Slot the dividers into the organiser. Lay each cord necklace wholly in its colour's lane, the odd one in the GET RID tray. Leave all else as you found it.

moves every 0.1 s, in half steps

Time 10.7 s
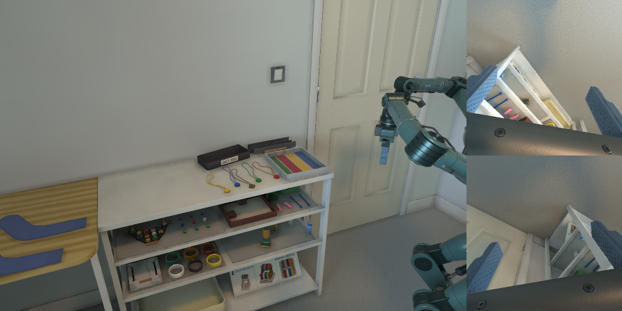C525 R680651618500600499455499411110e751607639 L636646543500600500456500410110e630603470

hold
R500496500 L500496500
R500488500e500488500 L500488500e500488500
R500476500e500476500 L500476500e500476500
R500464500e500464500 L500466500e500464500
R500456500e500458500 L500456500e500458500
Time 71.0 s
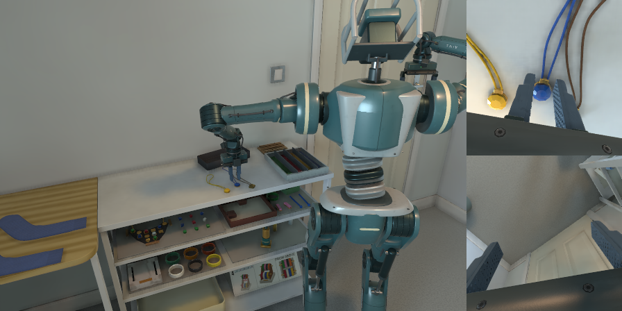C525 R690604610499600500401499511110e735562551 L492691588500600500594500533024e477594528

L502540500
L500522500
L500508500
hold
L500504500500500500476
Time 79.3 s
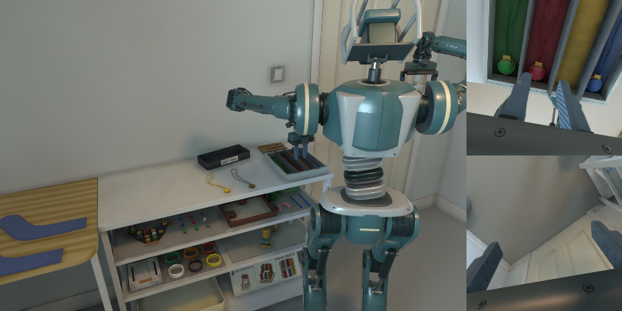C525 R690604610499600500401499511110e735562551 L566676608500600500595500532032e499598593

L397504457e421488400
L395506457500500500500e427486387
L397506459
L397506459
L397506459
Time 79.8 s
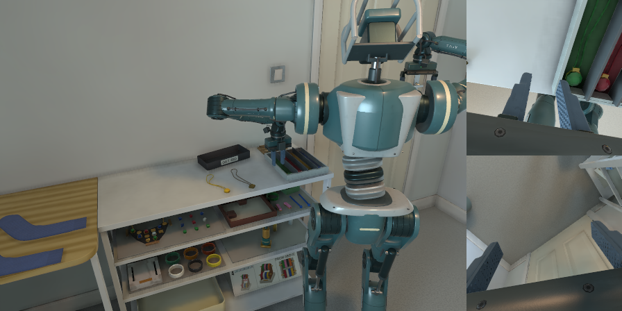C525 R690604610499600500401499511110e735562551 L538677597500600500595500532032e480596563

L395504457
L395504457
L399504460502500500500
L406504465e509492392
L423504471e511496419
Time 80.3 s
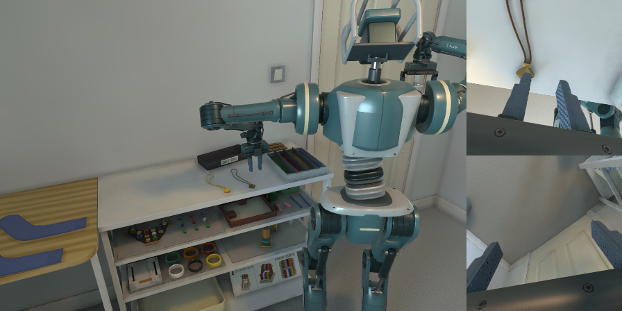C525 R690605610499600500401499511110e735562551 L514678587501600500595499532032e477593529

L446502478e509498449
L471502490e506498475
L488500496
hold
hold
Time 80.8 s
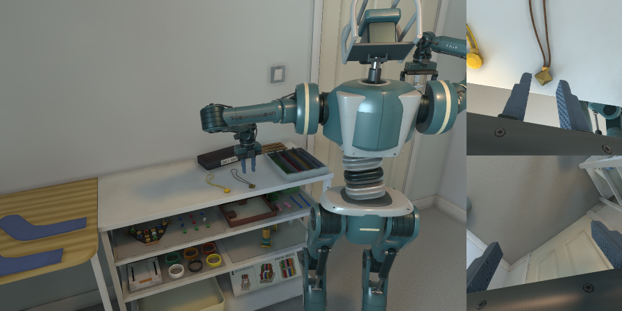C525 R690605610499600500401499511110e735562551 L507678584500600500595499532032e479593522

L502524500500500502492
L504548501500498502500
L506564503
L506564503500498500500
L502554500500498500500
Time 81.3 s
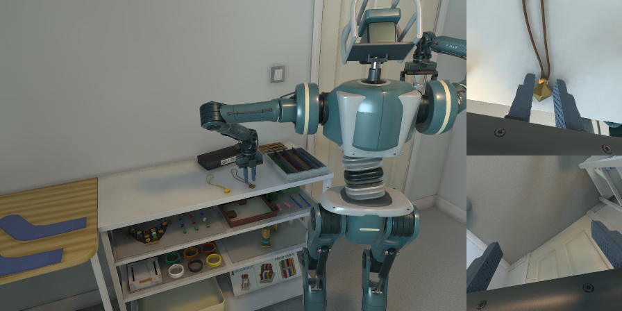C525 R690604610499600500401499511110e735562551 L508691585499600500594501533024e477594531

L500540500
L500522500
hold
hold
L500502500500500498476
hold
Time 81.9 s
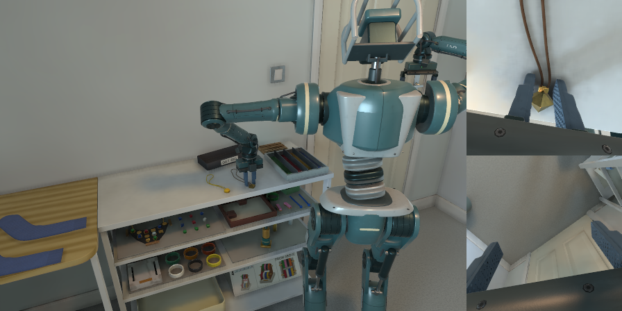C525 R690605610499600500401499511110e735562551 L508695585499600500594501534024e477594535

hold
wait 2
L502502500
hold
hold
L499498504500498500500
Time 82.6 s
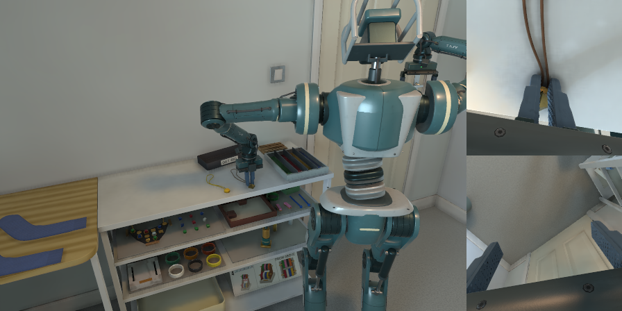C525 R690604610499600500401499511110e735562551 L508695585499600500594501534011e477594535

L497492510500496500500
L491478519500492500500
L486466526500488500500
L481454538500484500500
L475446547500482500500
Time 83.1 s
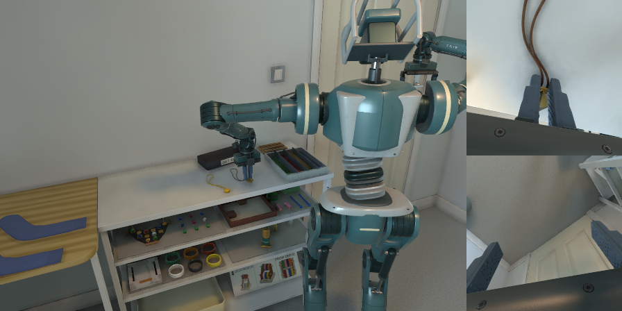C525 R690604610499600500401499511110e735562551 L505689590500600500591500542011e477594534

L470434556500476500500
L467424562500472500500
L464418568500472500500
L464416572500472500500
L464414570500470500500
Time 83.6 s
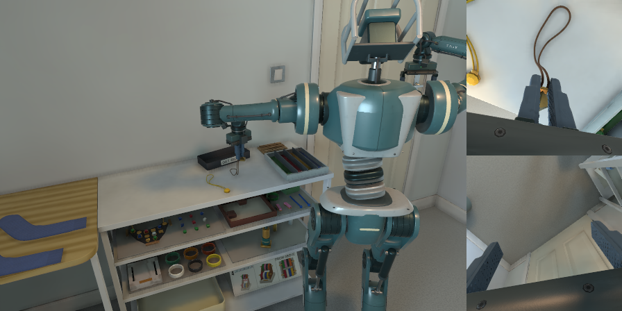C525 R690604610499600500401499511110e735562551 L497669607500600500579500562011e477594537

L467414564500470502500
L468414556500470502500
L466414552500470500500
L461420549500470500500
L453428546500470500500
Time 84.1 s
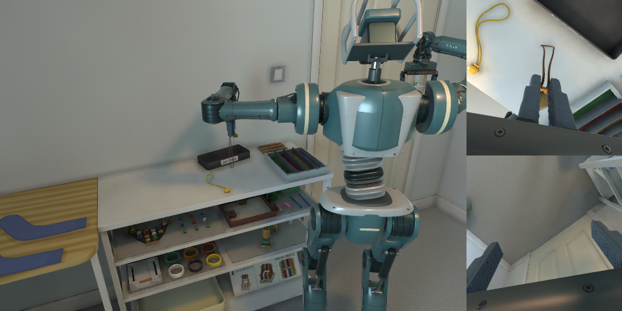C525 R690604610499600500401499511110e735562551 L488646621500600500559500581011e477593547

L444438543500470502500
L435448543500470502500
L429466543500470502500
L425484542500470500500
L426506540502470500500
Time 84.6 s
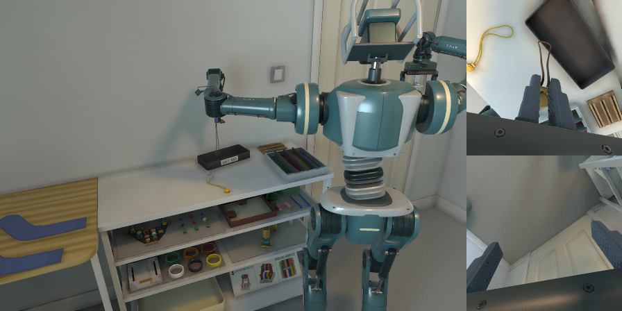C525 R690604610499600500401499511110e735562551 L473635631500600499537500593011e479591559

L436524536502474502500
Re500500500 L453542532500484502500e513496538
L472554528
L494566525
L515580522
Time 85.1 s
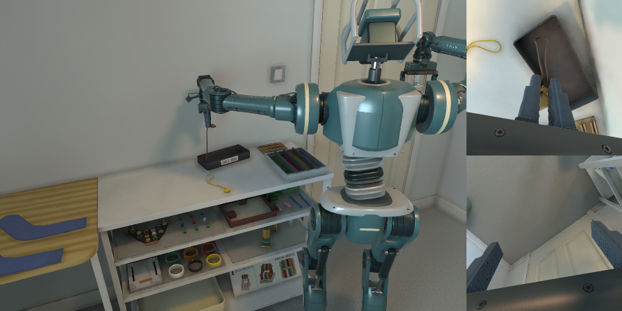C525 R690604610499600500401499511110e735562551 L461646641500600499522501597011e483592569

L533584525
L548584529
L560584535
L567584538
L569582540
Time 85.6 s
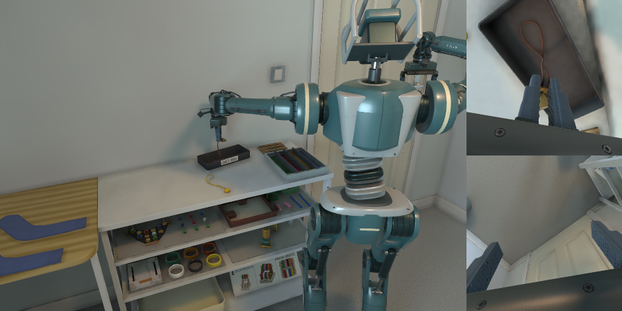C525 R690604610499600500401499511110e735562551 L474668649500600499523501597011e487597577

L567578540
L561574537
L554570532
L543562526e533524535
L533552521e530520530
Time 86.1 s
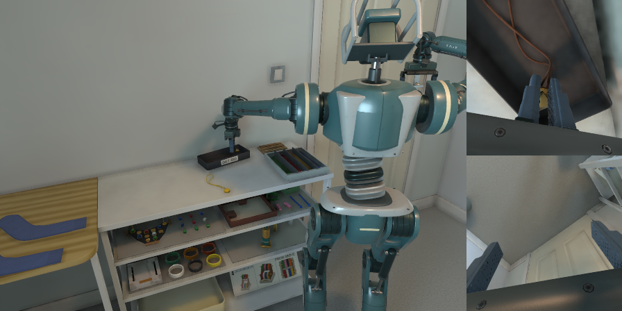C525 R690604610499600500401499511110e735562551 L488686657500600499523501597011e496605588

L524540515
L515530508
L508518503
L502510500
L500504500
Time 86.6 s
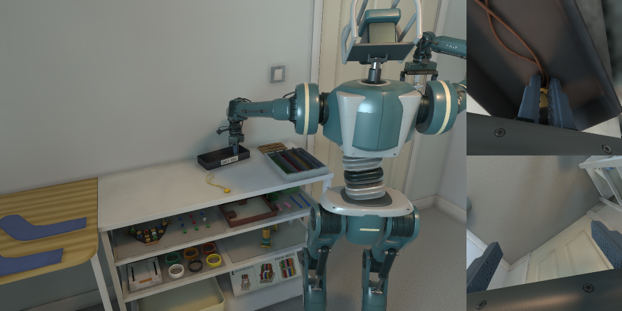C525 R690604610499600500401499511110e735562551 L492694660499600500523500597011e500609592

hold
hold
L500502500500500500510
L500502500500500500508
hold
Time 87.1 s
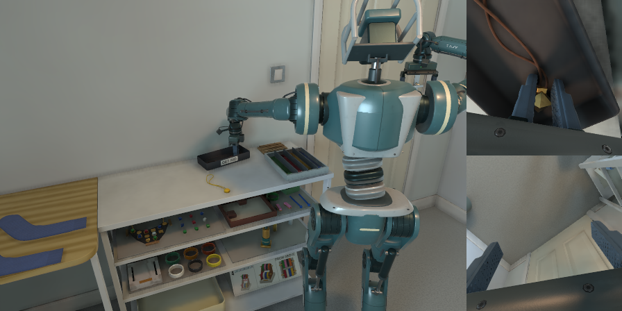C525 R690604610499600500401499511110e735562551 L492694660500600500523500597019e500609592

hold
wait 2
L498478500
L498450498
L497420494
L497412479500502500513
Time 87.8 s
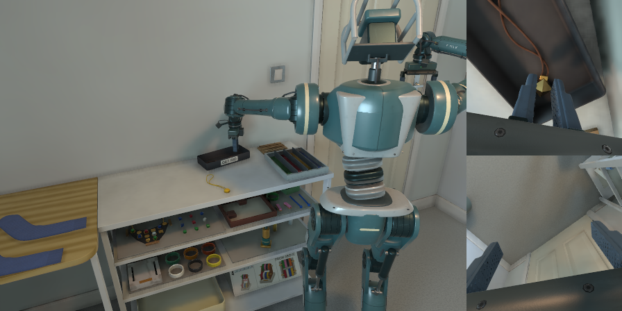C525 R690604610499600500401499511110e735562551 L492683659499600500523500597020e496604589

L493434451500514500500
L489466422500528498500
L483492403500536498500
L482500395500538500500
L485506391498536500500
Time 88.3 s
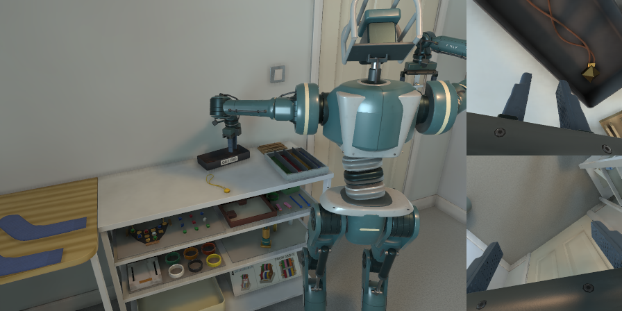C525 R690604610499600499401499511110e735562551 L488676637499600501548500588032e483597568

L485506391498536500500
L485506391500536500500
L483506391500536500500
L485504391498536500500
L483504391498536500500e495482402
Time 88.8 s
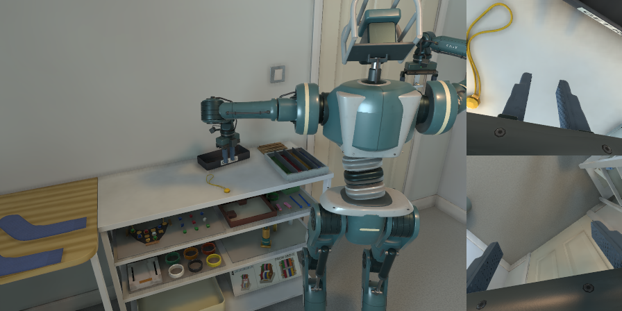C525 R690604610499600500401499511110e735562551 L485677611499600500571500570032e477593543

L483504391500536498500e504484398
L484506395500536498500
L484506397500534500500
L485506403500532500500
L489504422500526500500e521484434
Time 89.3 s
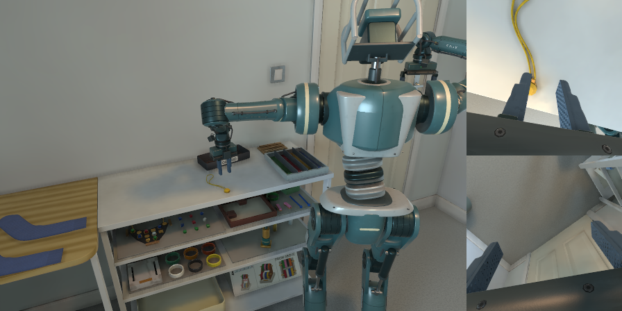C525 R690605610499600500401499511110e735562551 L480679581500600501591500543032e480587518

Re498496498 L492502444498518500500
L496500471498510500500e509496477
L497500490
hold
hold
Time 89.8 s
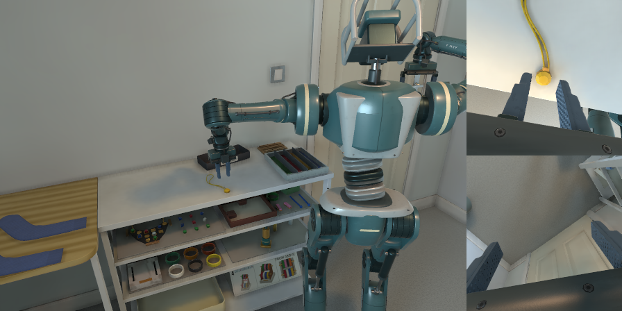C525 R690604610499600500401499511110e735562551 L479679576500600500593500537032e482586512

L502524502500500500492
L504548501
L504562501
L504562501
L502552500
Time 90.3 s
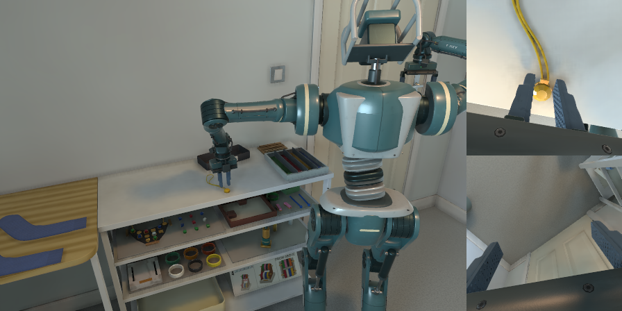C525 R690604610499600500401499511110e735562551 L480692576500600500593500536024e480588519

L500540500
L500522500
hold
L500504500500498500500
L500504500500498500476
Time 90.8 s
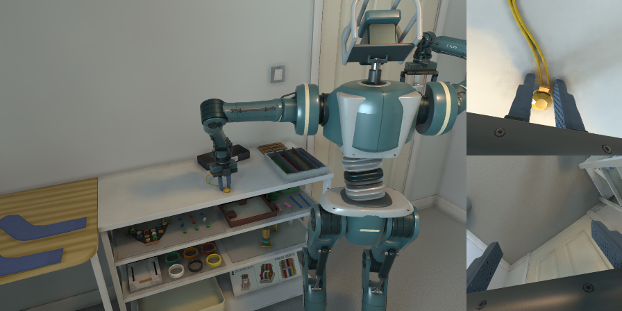C525 R690605610499600500401499511110e735562551 L480695576500600500593500537024e479589522

hold
hold
hold
hold
hold
hold
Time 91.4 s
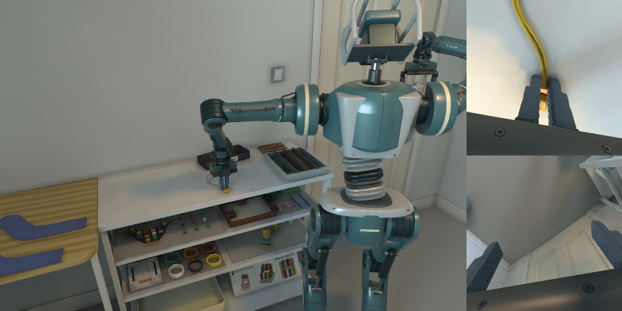C525 R690605610499600500401499511110e735562551 L479695576499600500593501537011e479589522

L501500506
L499494510
L493480519e501508494
L486466524
L479454533500502500500
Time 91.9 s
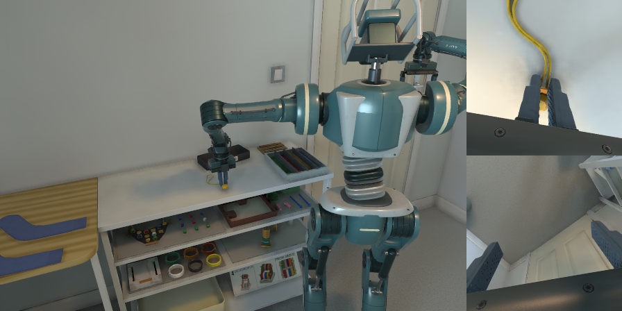C525 R690604610499600500401499511110e735561551 L478690580500600500593500537011e479590521

L474446539
L469432550
L466424556
L461418561
L461416563
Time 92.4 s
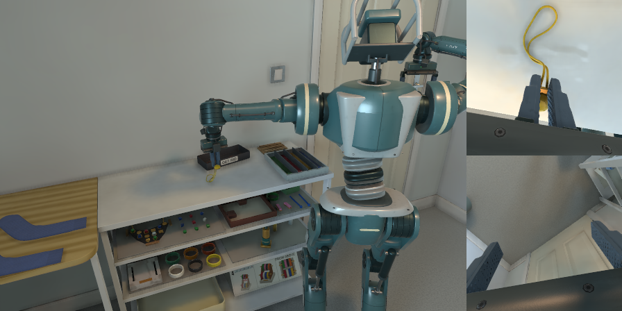C525 R690604610499600500401499511110e735561551 L469671594500600500593500537011e478590524

L463414561500502502500
L466412558
L473412551
L482414544
L498422540
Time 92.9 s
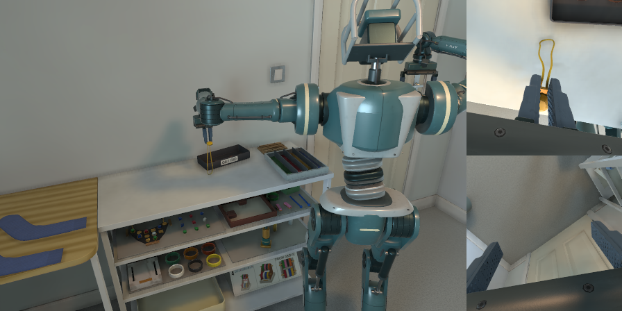C525 R690604610499600500401499511110e735561551 L462648608500600500593500536011e477591533

L517432539500502500500
L537444536
L556454534
L574466537
L587476540
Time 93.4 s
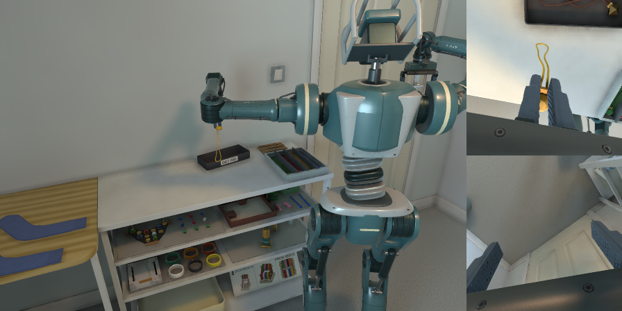C525 R690604610499600500401499511110e735561551 L476636617500600500594500535011e477591542

L597486542
L603492545
L603494545500502500500
L603496545e513500566
Re500494500 L603494545e518494571
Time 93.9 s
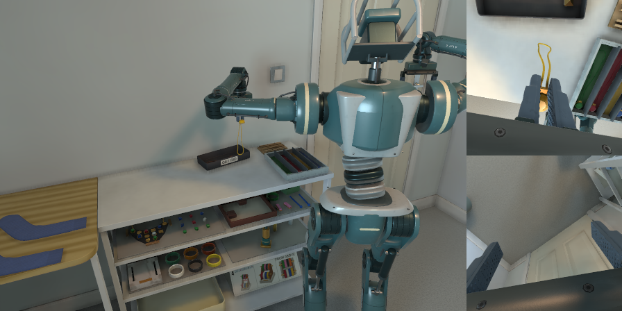C525 R690604610499600500401499511110e735561551 L500634628499600500594501534011e479593557

L603494547
L603492547
L605494545500502498500
L603494545
Re500502500 L603494545e547494581
